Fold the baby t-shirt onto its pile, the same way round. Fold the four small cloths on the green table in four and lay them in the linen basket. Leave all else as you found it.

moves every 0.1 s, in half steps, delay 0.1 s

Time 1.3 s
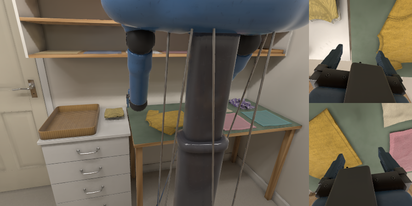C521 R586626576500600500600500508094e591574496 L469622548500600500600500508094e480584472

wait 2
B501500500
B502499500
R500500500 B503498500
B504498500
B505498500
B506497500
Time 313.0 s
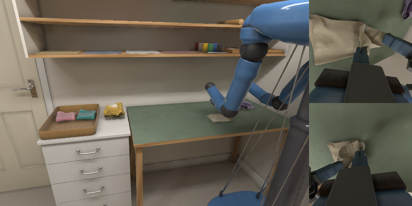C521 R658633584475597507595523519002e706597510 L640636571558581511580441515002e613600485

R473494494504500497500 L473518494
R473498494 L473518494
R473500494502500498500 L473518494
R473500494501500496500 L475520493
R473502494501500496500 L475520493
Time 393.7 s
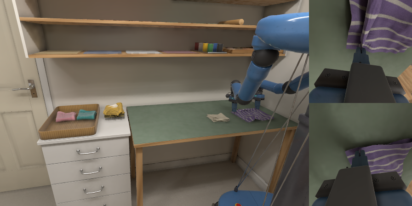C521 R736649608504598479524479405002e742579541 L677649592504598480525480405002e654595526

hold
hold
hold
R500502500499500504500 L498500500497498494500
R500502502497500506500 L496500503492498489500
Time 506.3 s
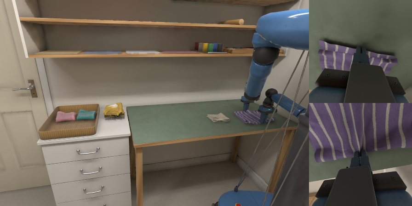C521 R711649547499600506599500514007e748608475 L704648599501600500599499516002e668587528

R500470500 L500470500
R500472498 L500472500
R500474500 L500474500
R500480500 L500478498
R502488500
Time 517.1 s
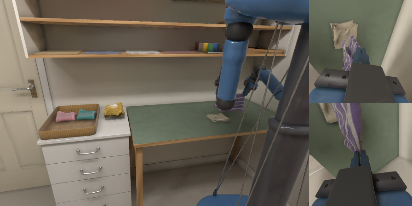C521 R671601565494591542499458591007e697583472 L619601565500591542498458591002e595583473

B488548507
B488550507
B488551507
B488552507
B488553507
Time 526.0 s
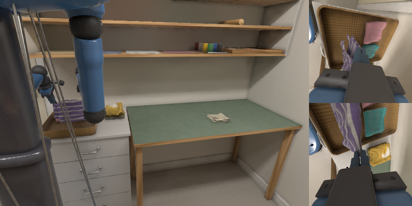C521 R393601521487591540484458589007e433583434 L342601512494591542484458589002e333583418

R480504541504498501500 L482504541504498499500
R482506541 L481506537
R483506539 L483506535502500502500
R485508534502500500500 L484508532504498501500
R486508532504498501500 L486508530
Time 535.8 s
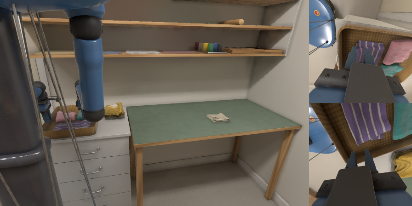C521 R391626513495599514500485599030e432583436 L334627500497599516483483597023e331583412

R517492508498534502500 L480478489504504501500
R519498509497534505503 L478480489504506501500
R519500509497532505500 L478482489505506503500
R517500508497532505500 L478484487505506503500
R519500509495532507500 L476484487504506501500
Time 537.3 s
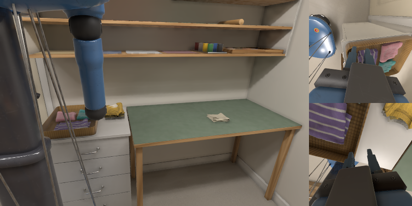C521 R408625521493599510581500558040e433582440 L313614490495596529501471596023e333583399

R526500511497532505500 L469492484503506504500
R526500512497532506500 L469492482502506502500
R524500513497532506500 L471494482504506501500
R524500513497528505500 L471496484505506503500
R522498511496524503503 L476498485503504504500
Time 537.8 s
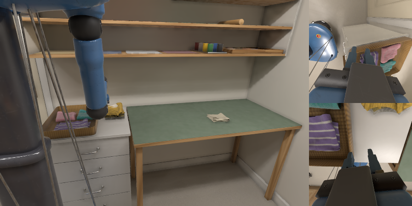C521 R415625525490599509595507530040e435582442 L305612485495594532507468594023e336583396

R515498508498518502500 L482500488502502502500
R511500505498512502500 L487500492500502502500
L494500497500502500500
R502500500500502500500
hold
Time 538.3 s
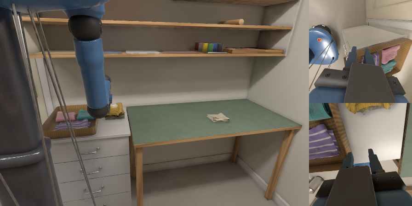C521 R418625526489599509598509518043e435582443 L301612483494594534510467594023e337582395

L500498500
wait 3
B500499500
B499494500
B497488500
B494481501
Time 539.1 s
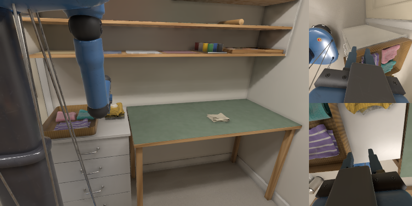C521 R419625526490599509598508518043e438582443 L302612483495594534510467594023e340582395

L506498499500500502500 B493475501
B492469501
B491464500
L502498500 B489460501
B488457501
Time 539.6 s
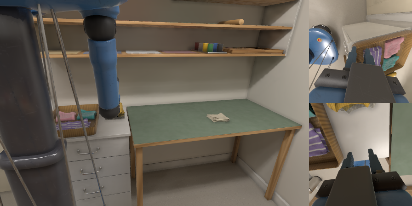C521 R434625525490599509598509518043e451582442 L317612481494594534510467594023e353582393

B488454501
B488452501
B487450501
B486449501
B486450501
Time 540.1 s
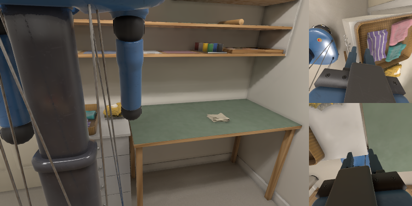C521 R463625522490599509598509519043e484582439 L346612478494594534509467594023e386582390

B487451501
B488453501
B488456501
B489459501
B490463501
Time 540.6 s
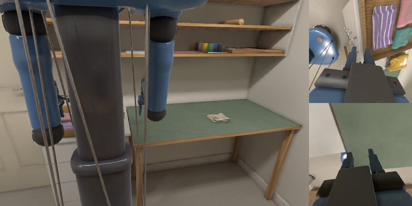C521 R488625520489599509598509519043e505582437 L371612476493594534509467594023e408582388

B492467501
B493473500
B494479500
B496485500
B498491501
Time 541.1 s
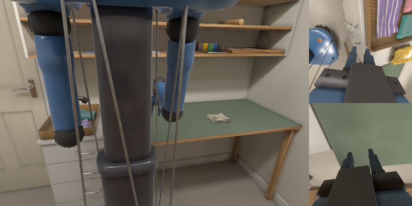C521 R506625519489599509598509519043e524582436 L390612474493594534509467594023e427582386

hold
B500496500
B501491499
B502483500
B503477500
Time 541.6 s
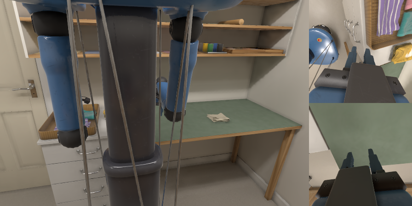C521 R509625519490599509598508519043e529582437 L392613475494594534509467594023e432582388

B504470500
B505465500
B506460500
B506456500
B506452500
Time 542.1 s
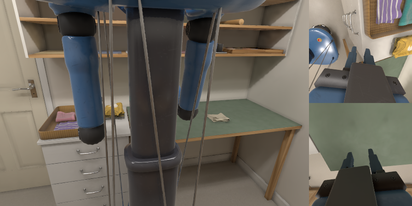C521 R528625526490599509598509519043e548582444 L411612481494594534509467594023e451582394

B507448499
B508444499
B508441500
B508439500
B509437500
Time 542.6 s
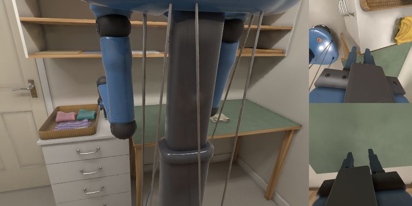C521 R557625535489599509598509519043e579582453 L441612490494594534509467594023e482582404

B509436500
B509434500
B509435499
B509435499
B508437500
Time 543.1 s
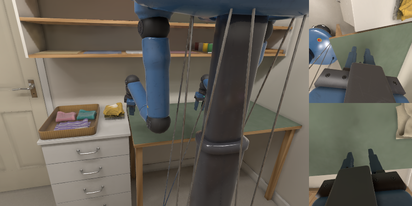C521 R593625547489599509598509519043e614582465 L476612502494594534509467594023e517582416

B508438500
B508440500
B508443500
B507447500
B507451499
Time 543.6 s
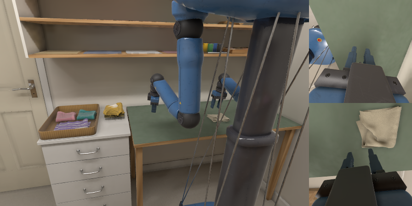C521 R625625557489599509598509519043e645582475 L508612512493594534509467594023e548582426

B506455499
B506460500
B505465500
B504470500
B503476500
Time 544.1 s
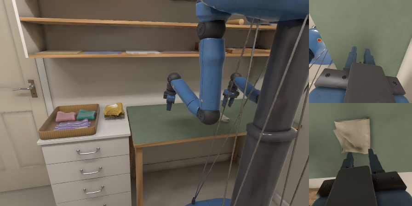C521 R646625564489599509598509519043e663582481 L529612519493594534509467594023e566582432

B503482500
B502489500
B500495500
hold
hold
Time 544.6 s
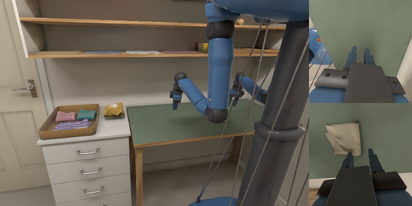C521 R654625566489599509598509519043e671582483 L537612522493594534509467594023e574582434

R498498498
hold
hold
hold
hold
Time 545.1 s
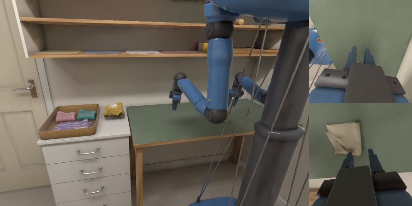C521 R653625566489599509598509519043e671582483 L537612522494594534509467594023e574582434

hold
R494516501498502500500
R488532504494504503500
R489538506494504503500
R489538508494502503500
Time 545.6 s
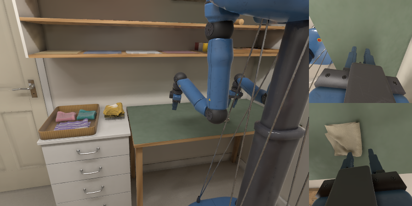C521 R652630566488599506598511517043e671581485 L537612522494594534509467594023e574582434

R489538508494504503500
R489538506494504503500
R488538504494504503500
R487536506494504503500
R489536506492504503500
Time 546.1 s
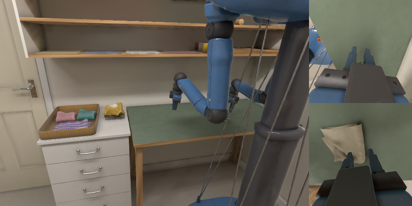C521 R649641568486599501598514512043e670580490 L537612522494594534509467594023e574582434

R491536505
R494534503498502500500
R496528501
R498520500
R500514498
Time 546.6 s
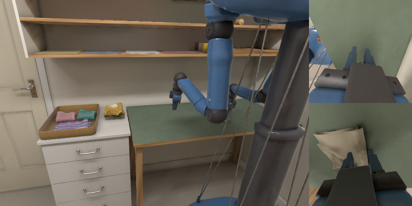C521 R647649569485599498598515510043e669579493 L537612522494594534509467594023e574582434

R502510498
R500508500
R500506500
R500504500
hold
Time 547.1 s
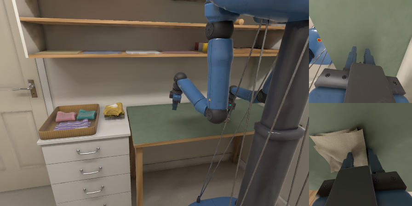C521 R647652569485599498598515510043e669579493 L537612522494594534509467594023e574582434

hold
R500502500498500500495
hold
hold
hold
hold
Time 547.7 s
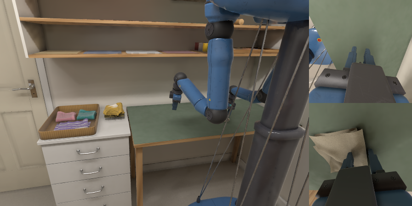C521 R647652569485599497598515510039e669579494 L537612522494594534509467594023e574582434

hold
R500500500500500500495
R498500498
R496500499500500502495
R494500499
